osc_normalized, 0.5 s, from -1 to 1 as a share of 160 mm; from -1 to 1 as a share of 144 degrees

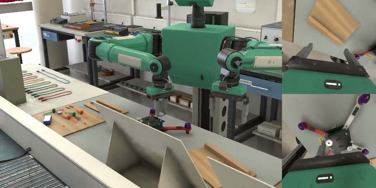R 509 62 98, 0 0 -100, 90 -44 0, 24. L 564 383 171, 0 0 -100, -3 -100 0, 110. Base. Camera 1688 825 680, -76 -56 -33, -58 81 -4

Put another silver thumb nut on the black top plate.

[-0.002, -0.009, -0.035, -0.001, 0.001, 0.001, 0.99, 0.000, 0.000, 0.000, 0.000, 0.000, 0.000, -1.00, 0.000, 0.000, 0.000]
